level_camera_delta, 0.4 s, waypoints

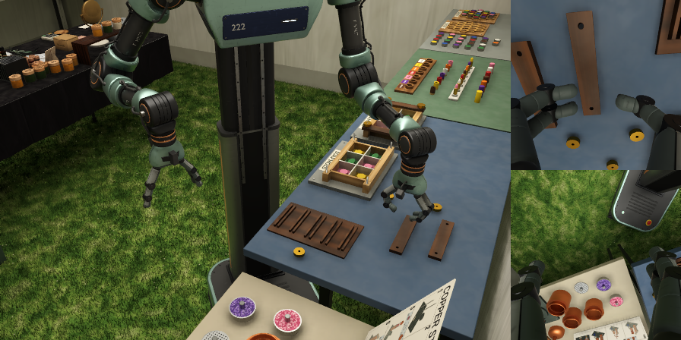R -239 689 968, 0 100 0, 78 0 63, 126, tips 0 -75 146, 12 74 147, -12 74 147. L 385 821 1003, 0 100 0, -78 0 63, 42, tips 0 31 131, 12 -28 130, -12 -28 130. Base. Camera 881, -2 55 84, 100 4 0

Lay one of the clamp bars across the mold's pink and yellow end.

R500500500500500500500i500500500m500500500 L504535482499484500502t500500499i500498500m500498500
